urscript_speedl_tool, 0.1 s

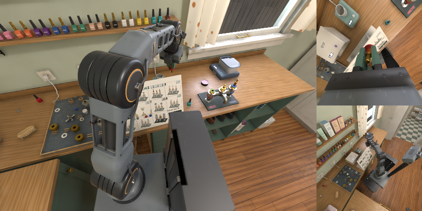R 70 378 564, 15 94 30, 90 0 -44, 14. Base. Head -95 52. Camera 740, 0 79 62, 100 0 0

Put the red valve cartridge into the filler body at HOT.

speedl(in_tool([0.000, 0.000, 0.000, 0.00, 0.00, 0.00]), a=5)
rq_move(255)
set_base([-0.245, 0.000, 0.02])
set_head([0.00, 0.00])
